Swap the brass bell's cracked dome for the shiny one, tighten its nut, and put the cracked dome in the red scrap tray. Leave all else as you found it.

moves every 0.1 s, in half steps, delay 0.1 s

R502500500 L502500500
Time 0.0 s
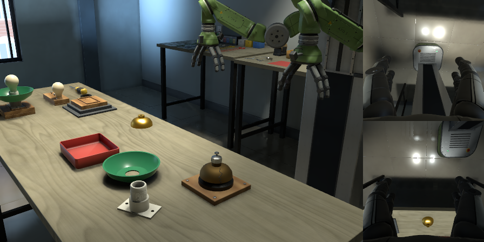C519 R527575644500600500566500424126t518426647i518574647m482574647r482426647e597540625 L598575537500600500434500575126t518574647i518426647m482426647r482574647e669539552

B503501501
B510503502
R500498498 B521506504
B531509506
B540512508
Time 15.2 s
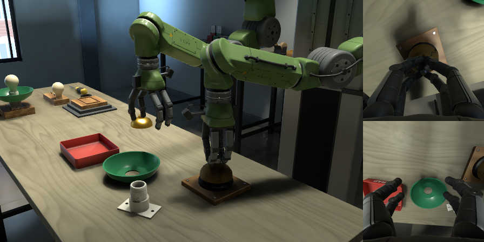C519 R476586496500600500572500431089t518448646i518553647m482553647r482447647e535546540 L522598458500600500473501596000t519507647i518493648m482493648r482507648e595545480

L502498500500392502500t500489495m500516492
L502498500500388502500t500488494i500518491m500518491r500483491
L502498500500388500500t500487494i500519490m500520490r500481490
L502498500500386500500t500485493i500521489m500522489r500480489
L502498500500386500500
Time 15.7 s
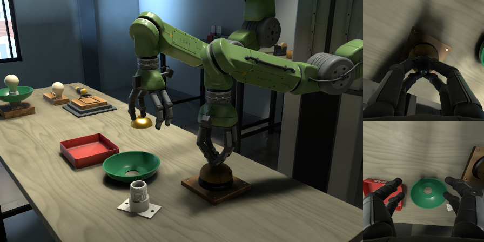C519 R476586496500600500572500431089t518448646i518553647m482553647r482447647e535546540 L522598458500600500403500525000t519506647i518495647m482494647r482505647e594550480

L502498500500388500500
L502498500498388500500
L502498500498388500500
L502498500500388502500
L502498500500388502500
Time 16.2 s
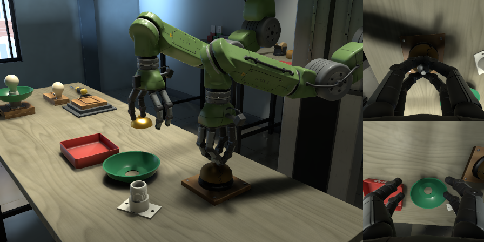C519 R476586496500600500572500431089t518448646i518553647m482553647r482447647e535546540 L521598459500600500429500429000t519506647i518495647m482494647r482505647e594554479

L502498500500388500500r500479489
L502498500500386500500m500522488
L502498500500386500500
L502498500500388500500
L502498500500388502500
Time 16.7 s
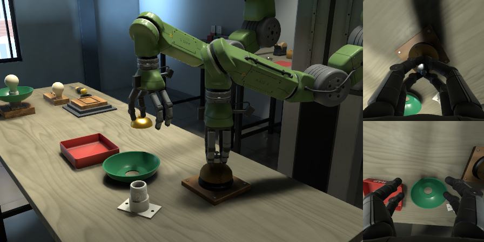C519 R476586496500600500572500431089t518448646i518553647m482553647r482447647e535546540 L521598459500600500515500401000t519506647i518495647m482494647r482505647e593557479

L502498500500388502500
L504498500500388500500
L502498500500388500500
L504498500500388500500m500520489r500482490
L504496500500388500500
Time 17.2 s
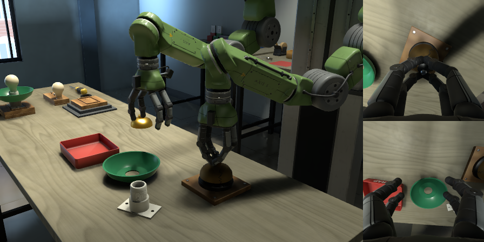C519 R476586496500600500572500431089t518448646i518553647m482553647r482447647e535546540 L521598458500600500596500472000t519506647i518495647m482496647r482502646e592560479

L504498500500386502500
L504498500500386502500i500522488
L502496502500388500500
L502498502500396500500
L502498502500434500500
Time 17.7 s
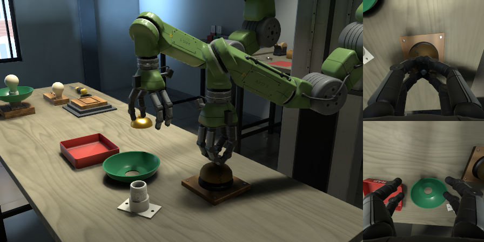C519 R476586496500600500572500431089t518448646i518553647m482553647r482447647e535546540 L521598458500600500579500561000t519506647i518495647m482496647r482502646e591562479

L502498502500476500500
Lt499488494i500519490m500518491r500485492
Lt499486493i500521489m500519489r500483491
Lm500520489
L502498500500504500500t499491495i500514492m500513492r500490494
L502498500500508500500t499501498i500501497m500500497r500503498
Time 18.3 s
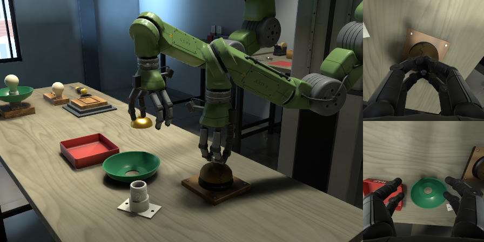C519 R476586496500600500572500431089t518448646i518553647m482553647r482447647e535546540 L522598458500600500558500581000t519506647i518495647m482496647r482502646e591562479

L502498502500512500500t499508500i500492500m500491500r500512501
L502496502500520500500t499508500i500491500m500488501r500513502
L502496502500556500500t500508501i500490501m500488502r500513503
L504498500500592500500t500503500i500494500r500509501
L504500500500610500500i500498500m500499500r500502500
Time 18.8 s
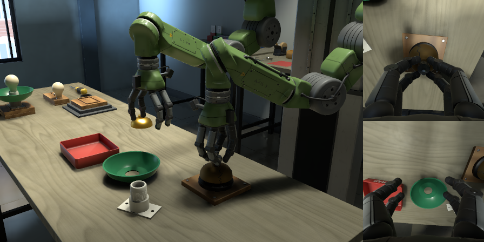C519 R476586496500600500572500431089t518448646i518553647m482553647r482447647e535546540 L521598459500600500586500551014t518515647i518485647m482484647r482516647e591561479

L502500498500612500500r500499500
L502498500500612500500i500501500
L502498500500614500500r500498500
L504500500500614500500
L504498500500614500500
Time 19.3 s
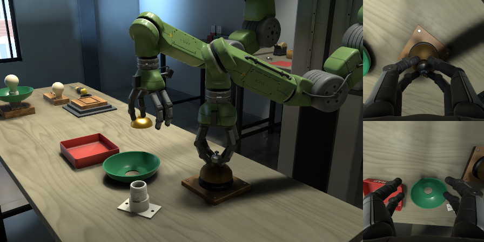C519 R476586496500600500572500431089t518448646i518553647m482553647r482447647e535546540 L521598459500600500587500451014t518515646i518485646m482485647r482515647e592559479

L504498500500612500500
L502498500500612498500
L502498498500614500500
L502500500500614500500
L502500500500612500500
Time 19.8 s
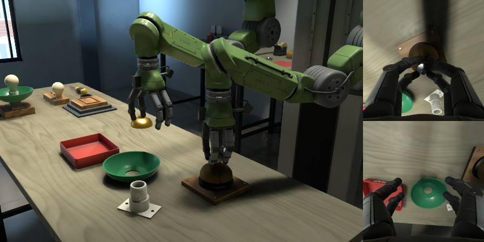C519 R476586496500600500572500431089t518448646i518553647m482553647r482447647e535546540 L522598458500600500511500401014t518515646i518485646m482485647r482515647e593557479

L502498502500612500500
L502498500500614500500
L504498500500614500500
L504498500500614500500
L504498500500612500500
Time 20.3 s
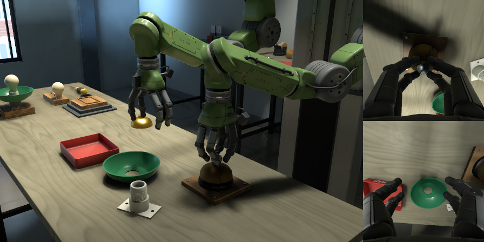C519 R476586496500600500572500431089t518448646i518553647m482553647r482447647e535546540 L522598459500600500414500449014t518515646i518485646m482485647r482515647e594553479

L502498500500614500500
L502500500500614500500
L502500500500612500500
L502498500500612500500
L502498500500614500500
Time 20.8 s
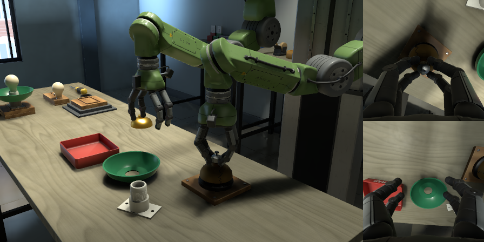C519 R476586496500600500572500431089t518448646i518553647m482553647r482447647e535546540 L522598458500600500408500539014t518515646i518485646m482485647r482515647e594550480

L502498500500614500500
L504500500500612500500
L504498500500606500500
L502498500500568500500
hold
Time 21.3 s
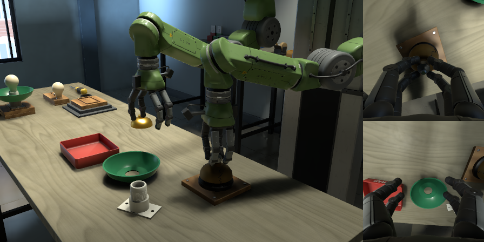C519 R476586496500600500572500431089t518448646i518553647m482553647r482447647e535546540 L522598458500600499483501598014t518515646i518485646m482485647r482515647e595546480

hold
hold
L504498500500496500500t500498500i500502500m500503500r500497500
L504498500500492500500t500496500i500504500m500505500r500494500
L502500500500490500500t500496500i500504500m500505500
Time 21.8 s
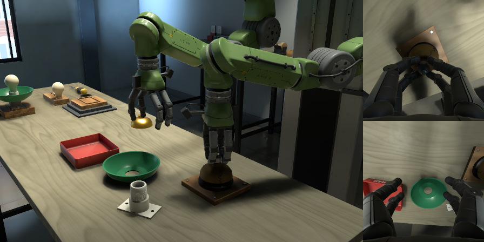C519 R476586496500600500572500431089t518448646i518553647m482553647r482447647e535546540 L522598458500600499485501599012t518514646i518486646m482486647r482514647e595545480

L502500500500490500500t500496500i500505500m500505500r500494500
L502498500500486500500t500496500i500505500m500505500r500494500
L502498500500476502500t500496500i500505500m500505500
L502498500500444502500t500495500i500505500m500505500
L502498500500410500500t500498499i500504498m500505498r500494497
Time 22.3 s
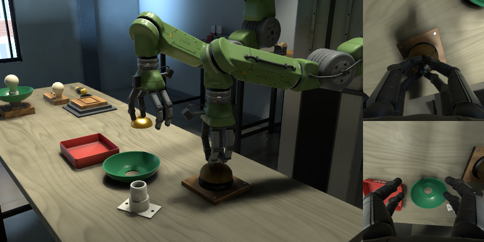C519 R476586496500600500572500431089t518448646i518553647m482553647r482447647e535546540 L521598458500600500461500592001t518508647i518492647m482492648r482507648e595547480

L502500500500392500500t500493496i500511494m500512493r500487493
R502498500 L502500500500388500500t500488493i500518490m500519489r500480489
L502498500500386502500i500517491m500520489r500480489
L502496500500386502500t500488494i500517491
L502496500500388500500r500481490
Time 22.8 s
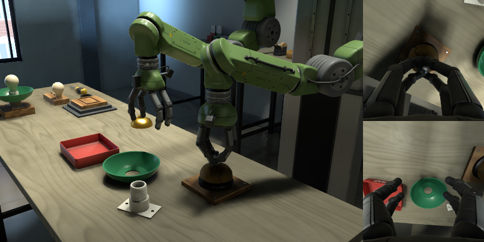C519 R476586496500600500572500431089t518448646i518553647m482553647r482447647e535546540 L521598458500600500401500514000t519506645i518495645m482493646r482504646e594551480

L502498500500388500500
L502498500500388500500
L502496500500388500500
L502496500500388500500
L502496500498388500500
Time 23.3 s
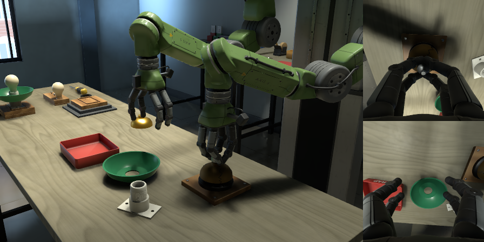C519 R476585496500600500572500431089t518448646i518553647m482553647r482447647e535546540 L521598458500600500429500429000t519506645i518495645m482493646r482504646e594554479

L502496500498388500500
L502496500500388502500
L502498500500388502500
L502498500500386500500
L502496500500386500500
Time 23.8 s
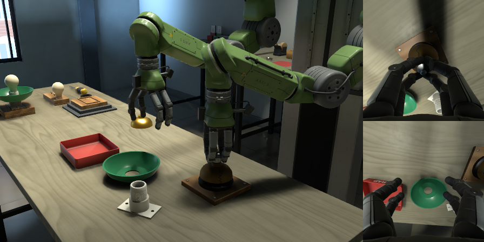C519 R476585496500600500572500431089t518448646i518553647m482553647r482447647e535546540 L521598458500600499535499406000t519506645i518495645m482493646r482504646e592558479

L502496500500388500500
L502498500500388502500
L502498500500388502500
L502496500500388500500
L502498500500388500500
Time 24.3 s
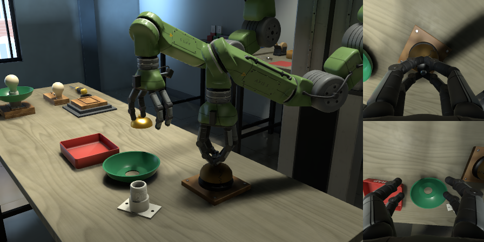C519 R476585496500600500572500431089t518448646i518553647m482553647r482447647e535546540 L521598458500600500596500473000t519506645i518495645m482493646r482504646e592560479

L502498500500388502500
L502496500500388502500
L502496500500388500500
L502496500500394500500
L502498500500432502500
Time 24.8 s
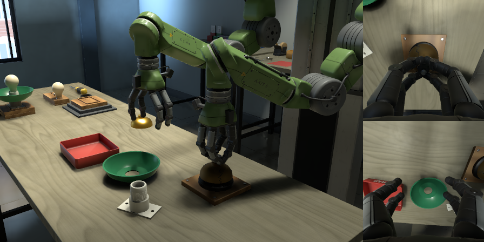C519 R476585496500600500572500431089t518448646i518553647m482553647r482447647e535546540 L521598458501600500566500575000t519506645i518495645m482493646r482504646e591562479

hold
hold
Lt500491496i500513494m500516492r500484492
Lt500495498i500507497m500510496r500493496
L502498500500504500500t499500500i500501500m500503499r500500499
L502498500500508500500t500504500i500495501m500496500r500506500
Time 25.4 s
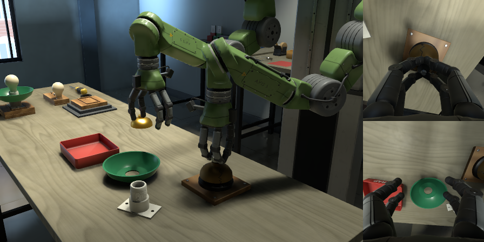C519 R476585496500600500572500431089t518448646i518553647m482553647r482447647e535546540 L521598458500600500558500581000t519507646i518495645m482493646r482505646e591563479

L502498500500512500500t500508500i500491501m500492500r500509500
L504498502500520500500i500490501r500509500
L504498502500554500500t500505501i500491501r500509501
L504498500500590498500t500501501i500497501r500504501e500488500
L504500500500610498500r500500501
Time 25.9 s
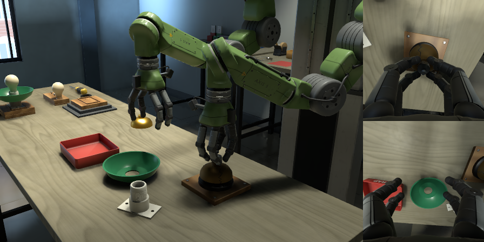C519 R476586496500600500572500431089t518448646i518553647m482553647r482447647e535546540 L521598458500600500575501566014t519515646i518485647m482486646r482515646e591562479

L502498500500614500500i500501500
L502500500500614500500
L502498500500612500500
L504498500500612500500
L502498500500614500500
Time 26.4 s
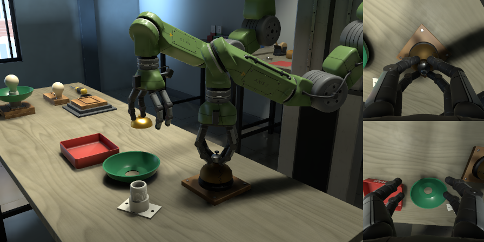C519 R476586496500600500572500431089t518448646i518553647m482553647r482447647e535546540 L521598459500600500595500470014t519515647i518485647m482485646r482515647e592560479

L502500500500614498500
L502498500500612500500
L504498500500612500500
L504498500500614500500
L502498500500614500500
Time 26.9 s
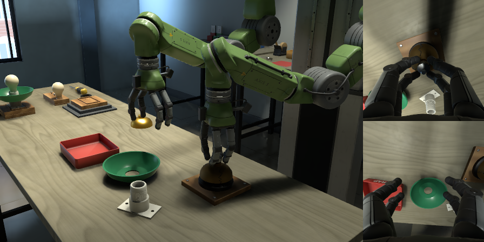C519 R476586496500600500572500431089t518448646i518553647m482553647r482447647e535546540 L522598458500600500512500401014t519515647i518485647m482485646r482515647e593557479

L502498500500614500500
L502498500500614500500
L504500500500612500500
L502500500500612500500
L502498500500614500500
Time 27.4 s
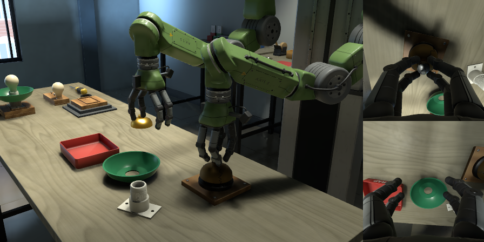C519 R476585496500600500572500431089t518448646i518553647m482553647r482447647e535546540 L521598458500600500427500432014t519515647i518485647m482485646r482515647e593555479

L502498500500614500500
L504498500500612500500
L504498500500614500500
L502498500500614500500
L502500500500612500500
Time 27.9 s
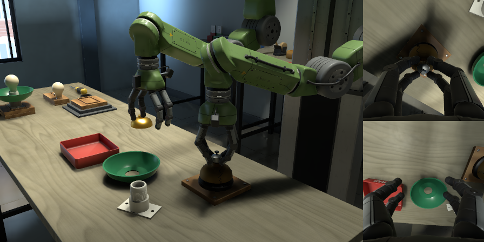C519 R476585496500600500572500431089t518448646i518553647m482553647r482447647e535546540 L522598458500600500405500530014t519515647i518485647m482485646r482515647e594551480

L502498500500612500500
L504498500500614500500
L502498500500606500500
L502500500500566500500
L502498500500524500500
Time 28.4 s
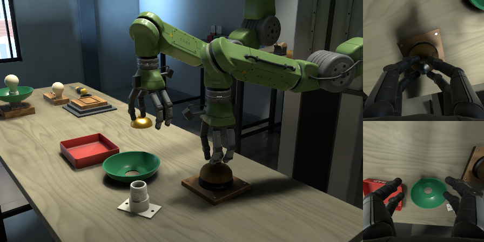C519 R476585496500600500572500431089t518448646i518553647m482553647r482447647e535546540 L522598458500600500476501597014t519515647i518485647m482485646r482515647e595547480

hold
hold
L502498500500496500500t500496500i500504500m500502501r500496500
L502498500500492500500t500494500i500506500m500504501r500494500
L502500500500490502500m500505500r500494499
